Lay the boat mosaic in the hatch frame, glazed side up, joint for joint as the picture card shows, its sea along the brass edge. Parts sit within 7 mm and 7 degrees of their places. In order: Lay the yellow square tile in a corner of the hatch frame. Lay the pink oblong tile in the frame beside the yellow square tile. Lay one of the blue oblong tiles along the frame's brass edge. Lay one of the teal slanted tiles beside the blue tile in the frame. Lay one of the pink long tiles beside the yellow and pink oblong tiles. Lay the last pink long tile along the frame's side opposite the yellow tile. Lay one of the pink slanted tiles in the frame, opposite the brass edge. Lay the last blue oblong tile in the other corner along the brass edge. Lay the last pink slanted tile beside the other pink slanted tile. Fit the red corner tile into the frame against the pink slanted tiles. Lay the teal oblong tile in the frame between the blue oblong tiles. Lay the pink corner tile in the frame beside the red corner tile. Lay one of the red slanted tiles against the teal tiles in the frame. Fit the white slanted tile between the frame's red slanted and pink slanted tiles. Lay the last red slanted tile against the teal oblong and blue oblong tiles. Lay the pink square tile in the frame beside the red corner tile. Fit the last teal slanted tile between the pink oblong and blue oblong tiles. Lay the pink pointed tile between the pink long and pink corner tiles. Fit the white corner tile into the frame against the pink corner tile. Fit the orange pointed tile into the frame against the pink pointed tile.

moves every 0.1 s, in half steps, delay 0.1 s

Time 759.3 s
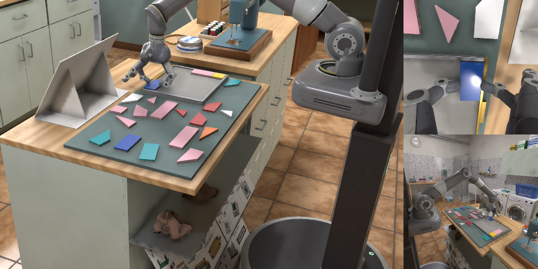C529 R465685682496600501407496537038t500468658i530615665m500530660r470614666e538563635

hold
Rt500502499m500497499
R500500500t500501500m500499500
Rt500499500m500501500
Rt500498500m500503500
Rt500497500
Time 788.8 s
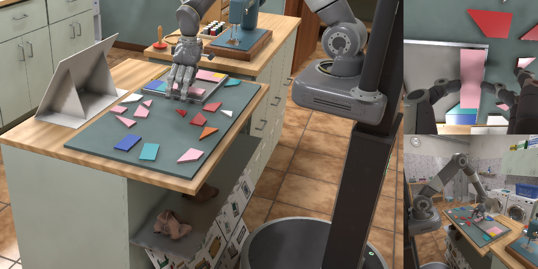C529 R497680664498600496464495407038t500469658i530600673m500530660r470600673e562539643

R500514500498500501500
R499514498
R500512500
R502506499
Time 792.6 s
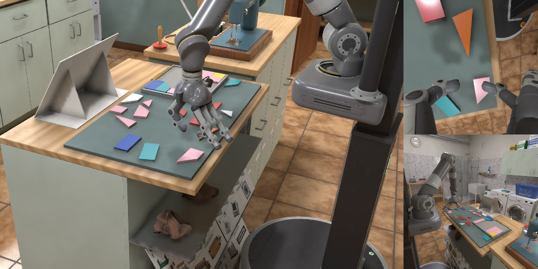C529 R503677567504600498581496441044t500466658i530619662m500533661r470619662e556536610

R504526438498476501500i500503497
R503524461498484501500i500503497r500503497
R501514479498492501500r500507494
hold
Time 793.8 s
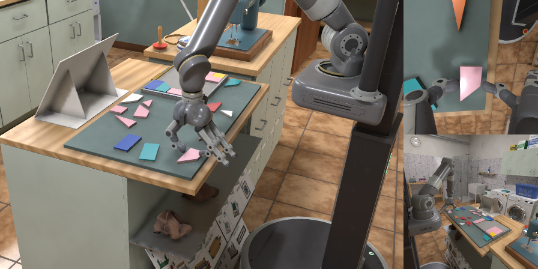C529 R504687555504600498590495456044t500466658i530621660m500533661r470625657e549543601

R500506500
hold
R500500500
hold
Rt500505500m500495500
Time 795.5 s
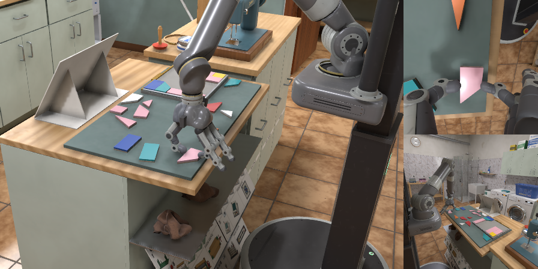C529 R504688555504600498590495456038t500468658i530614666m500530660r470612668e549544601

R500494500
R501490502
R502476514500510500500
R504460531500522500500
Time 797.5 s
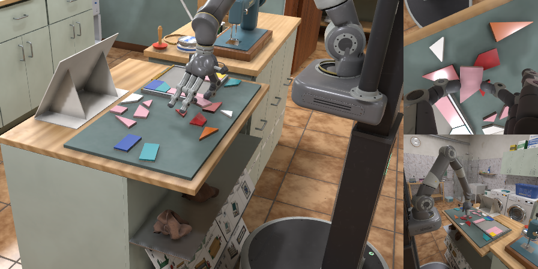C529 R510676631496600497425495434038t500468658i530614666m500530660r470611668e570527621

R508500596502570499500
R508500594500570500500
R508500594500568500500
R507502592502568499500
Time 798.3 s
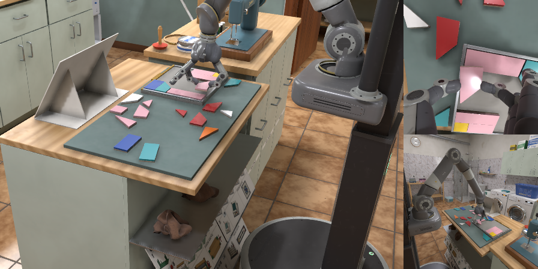C529 R513678670496600501404496528038t500468658i530614666m500530660r470611668e565532630

R500506518502512499500
hold
R502500499501500502500
hold
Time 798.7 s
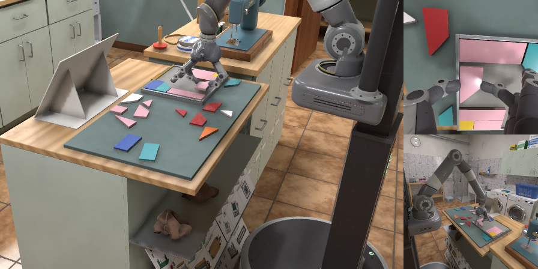C529 R513679674496600502407496537038t500468658i530614666m500530660r470611668e563534632

hold
R501508497
R501514497
R501516497
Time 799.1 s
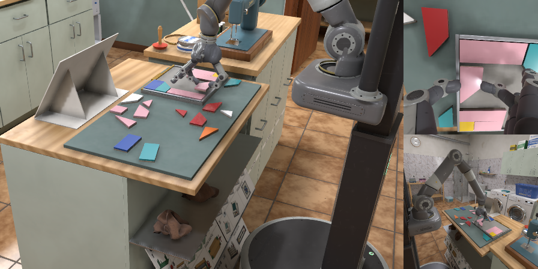C529 R513681673496600502407495537038t500468658i530614666m500530660r470611668e563534632

R500516500
R500514500
R500510500
R502506495
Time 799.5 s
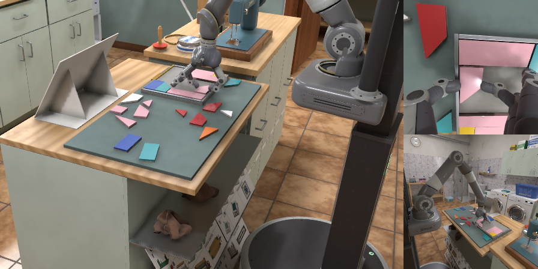C529 R513684673496600502407496537038t500468658i530614666m500530660r470611668e561535633

R505502491
R504500494
hold
Rt500502500r500505496
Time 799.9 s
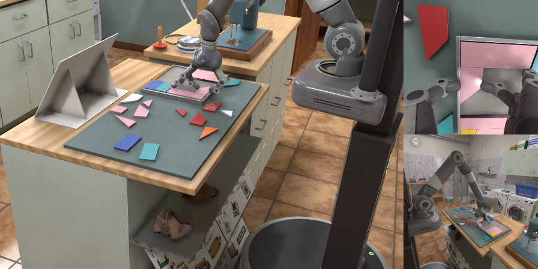C529 R514685672496600502407495537038t500468658i530614666m500530660r470611668e561535633

hold
Rt500501500r500504497
Rm500499500r500501499
Rt500499500m500501500r500500501
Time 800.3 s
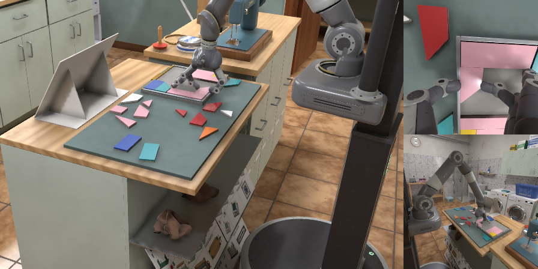C529 R514685672496600502407495537038t500469658i530614666m500530660r470612668e561535633

Rt500497500m500502500
Rr500502499
Rm500502500
hold
hold
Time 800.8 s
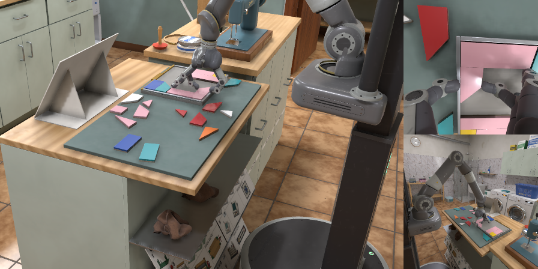C529 R514684672496600502407495537043t500466658i530614666m500532660r470612667e561535633

Rr500499501
R500496500
R498490496
R493480486i500503498r500503498
R484472472i500507495r500508494
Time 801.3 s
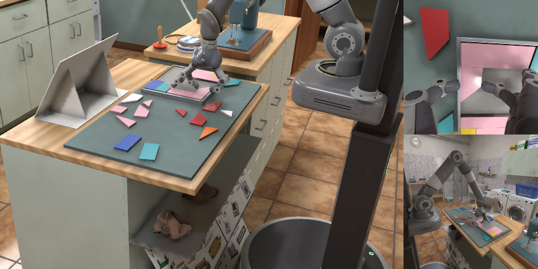C529 R514683672496600502407495537044t500466658i530614666m500532660r470611668e561535632

R471470454i500508493r500507495
R462474439r500506495
R455482424i500505496r500506495
R450490415i500506494r500507494e485504445
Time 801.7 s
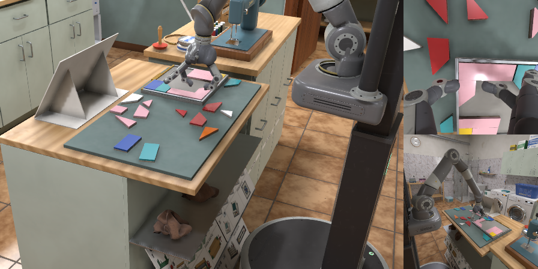C529 R507677660496600502407495537044t500466658i530618663m500532660r470618663e563532625

R449496412
R446500411
R446500411
R447500412
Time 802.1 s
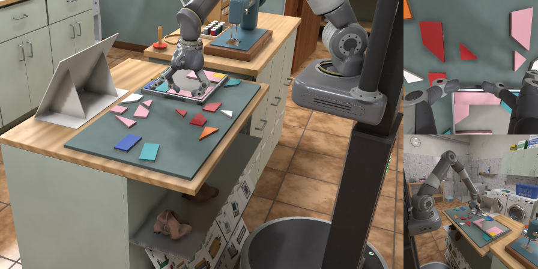C529 R495676640496600502407495537044t500466658i530619662m500532660r470624658e559534613

R447500412i500505496
R449500412
R449500412
R446500411i500504496
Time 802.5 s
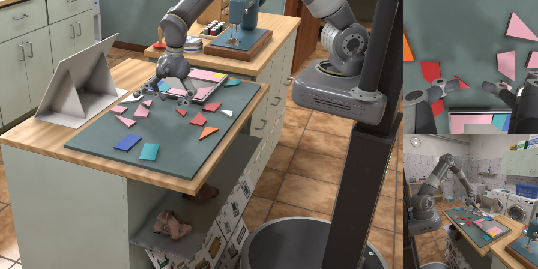C529 R483676621496600502407496537044t500466658i530622660m500532660r470624657e555537603

R446500411
R447500412
R447500412i500504496
R447500412i500503497
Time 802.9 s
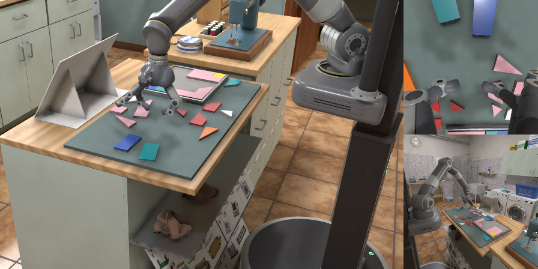C529 R471676601496600502407496537044t500466658i530621660m500532660r470624657e551544593

R449504412e479542452
R449508413
R453516421
R459522433i500503497
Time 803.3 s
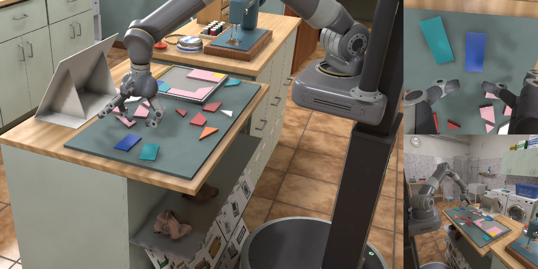C529 R460677581496600502407496537044t500466658i530620661m500532660r470624657e546553583

R469526450498502501500
R479524466
R490514483i500503497
hold
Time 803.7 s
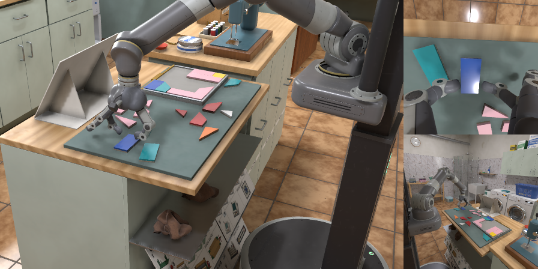C529 R453683571497600502407496538044t500466658i530619662m500532660r470624657e541563578

Ri500503497
R501500502i500503497
Ri500503497
hold
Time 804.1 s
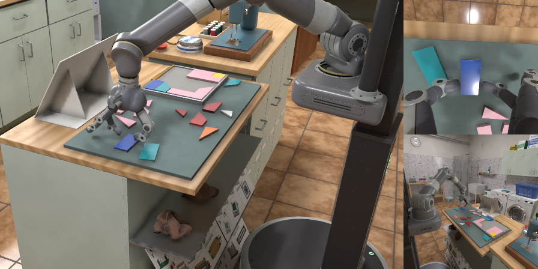C529 R453683571496600502407496538044t500466658i530617664m500532660r470624657e541563578

R500508500i500505496
R501520502500498500500
R501526502
R501522502i500505496
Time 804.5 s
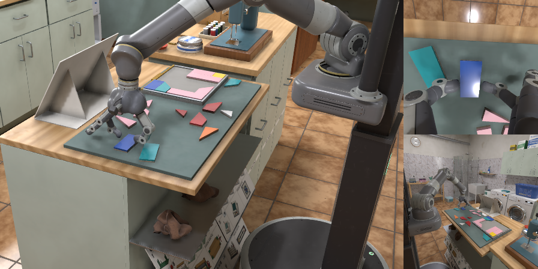C529 R453686571496600502407496537044t500466658i530620662m500532660r470624657e540565578

R500512500i500504496
hold
Ri500504496
hold
hold
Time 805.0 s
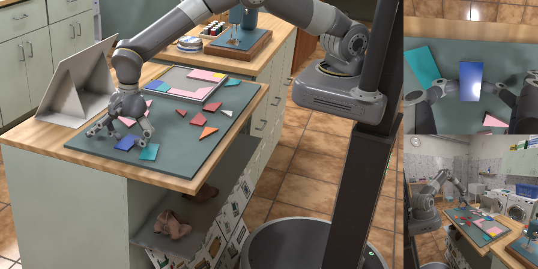C529 R453688571497600501407496537044t500466658i530621660m500532660r470624657e539566578

Rt500506500i500504496m500491500
Rm500490500
Rt500506500m500495500
Rt500502499i500504497m500498498
Rt500503498i500501499m500496497r500497503
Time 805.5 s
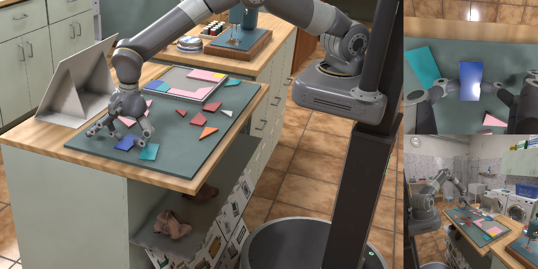C529 R453688571496600501407496537038t500468659i530620661m500529661r470624657e539566578

Ri500498502r500494505
Rt500502499i500495504r500493506
Ri500493505m500496499r500494505
Rr500494504
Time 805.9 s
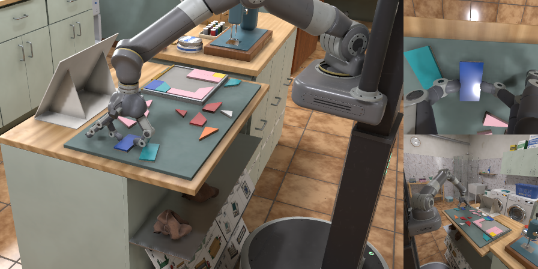C529 R453688571496600501407496537038t500468658i530619662m500529660r470619662e539566578

Ri500494504r500496503
Ri500493505r500497502
Ri500493504r500495503
hold
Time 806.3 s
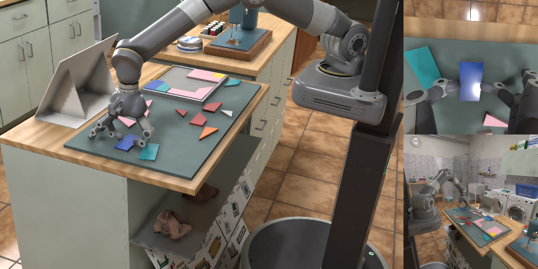C529 R453688571496600501407496537038t500468658i530610668m500529660r470614666e539566578

R500500500
R500498500r500497502
R500496500
hold
R501494502
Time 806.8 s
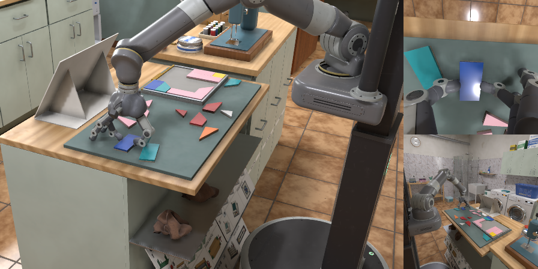C529 R453688571496600501407496537038t500468658i530607670m500529660r470607670e539566578

R501482511
R503464525
R508456545
R513458565
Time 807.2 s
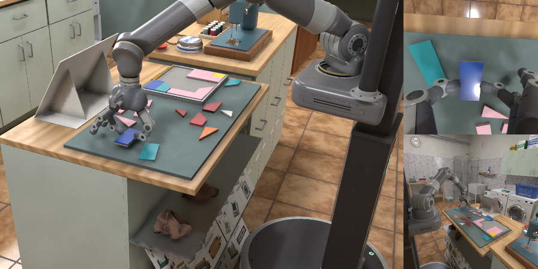C529 R454682575496600502407496537038t500468658i530607670m500529660r470607670e541563579

R517468581
R520478597
R521488603
R520494606
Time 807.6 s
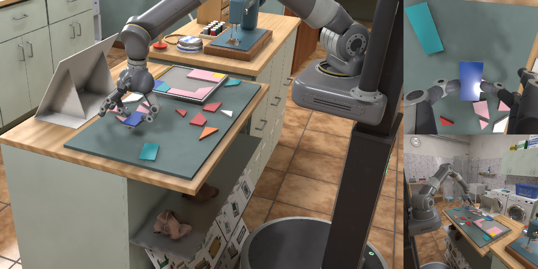C529 R458676594496600501407496537038t500468658i530607669m500529660r470607670e543554588

R520498606
R520500606
R522500605e501490544
R522498605
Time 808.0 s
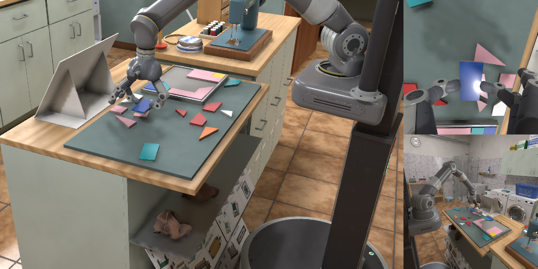C529 R462676617496600501407496537038t500468658i530607669m500529660r470607670e544550600

R522500605
R522500605
R520500606
R519498604
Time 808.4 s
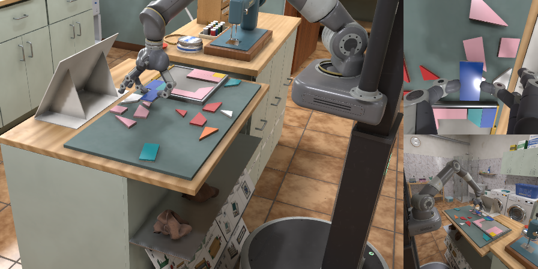C529 R467676641496600501407496537038t500468658i530607669m500529660r470607670e544548611

R520498606
R522500605
R522500605
R519498604
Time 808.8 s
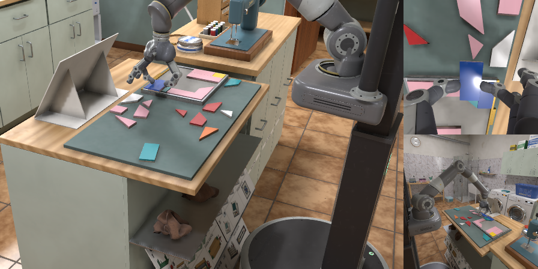C529 R472676664496600501407496537038t500468658i530607669m500529660r470607670e545549624

R520498606
R522500605
R522500605
R521498603e502524550
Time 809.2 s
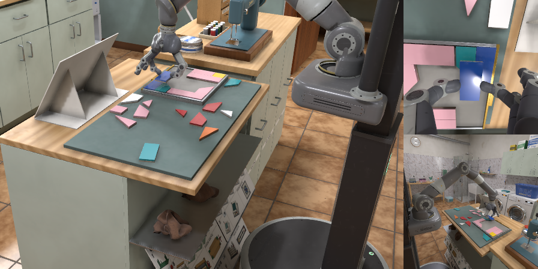C529 R476676688497600501407496537038t500468658i530607669m500529660r470607670e546553636

R520500606
R520502606
R520506601
R518508589
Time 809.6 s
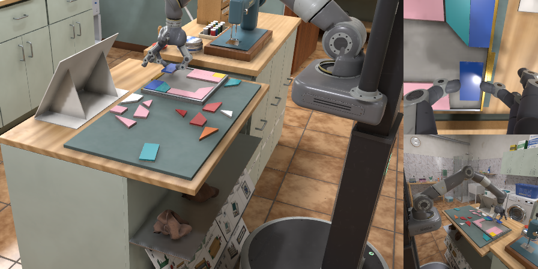C529 R481676711497600501407496537038t500468658i530607669m500529660r470607670e546559649

R513510569
R510512548
R506510531
hold
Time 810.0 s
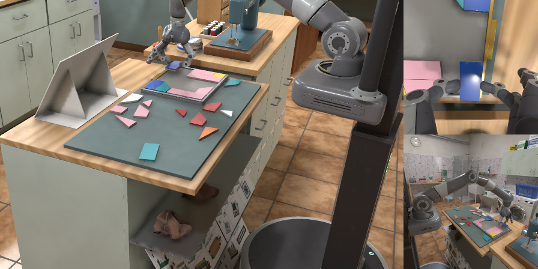C529 R483679725497600501407496537038t500468658i530607669m500529660r470607670e547567659

hold
hold
hold
R499508498502500499500
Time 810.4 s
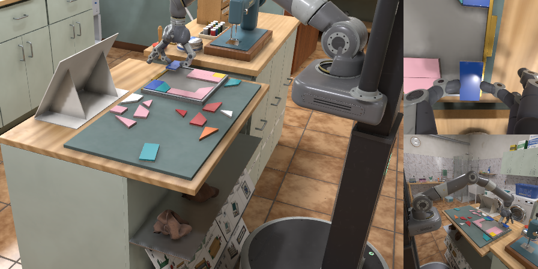C529 R483679726496600501407496537038t500468658i530607669m500529660r470607670e547568660

R498516496504500498500
R498518496503500496500
R500514500
R503514501
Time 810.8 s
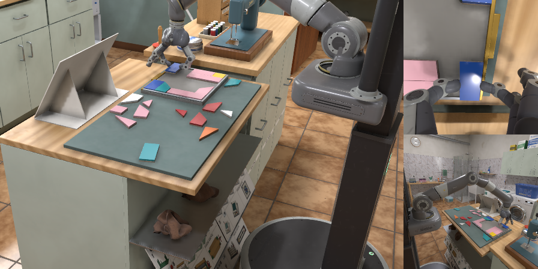C529 R483682725498600503407497537038t500468658i530607669m500529660r470607670e546569659

R503512501
R497506504
R495502509
R497500508
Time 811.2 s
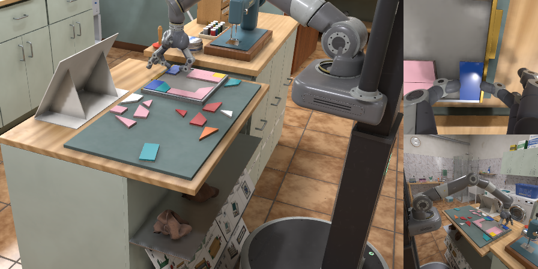C529 R483685726498600503407497537038t500468658i530607669m500529660r470607670e545571660

hold
R500500500
hold
Rm500497499
Rt500501500m500499500
Rt500499500m500501500
Rt500497500m500502500
Rm500503500
Rt500498500i500507496m500503500r500507496
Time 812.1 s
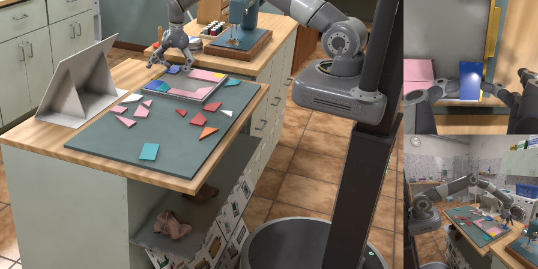C529 R483685727498600503407497537041t500466658i530607669m500530660r470607670e545572660

Ri500511493r500512492
Ri500514491r500513490
Ri500511492r500507494
R500496500t500501500i500507494r500505496
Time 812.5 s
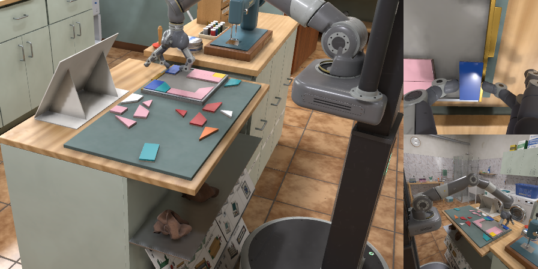C529 R483685727498600503407497537044t500465658i530619662m500532661r470618663e545572660

R499490498i500503497
R498478486i500501499
R493470468500496500500i500505496r500505496
R486468449500494500500i500505496r500504496
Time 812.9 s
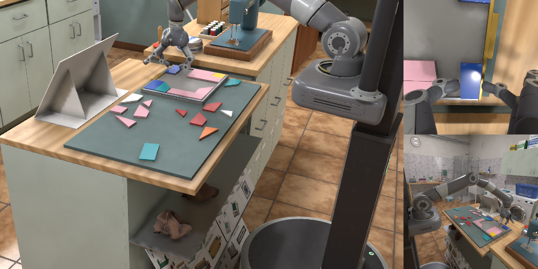C529 R482681725498600503407497536043t500466658i530621661m500532661r470621660e546570659

R482474431500494500500i500503497
R479482415500492500500
R476490405498490501500i500501499
R476496403498490501500i500503497
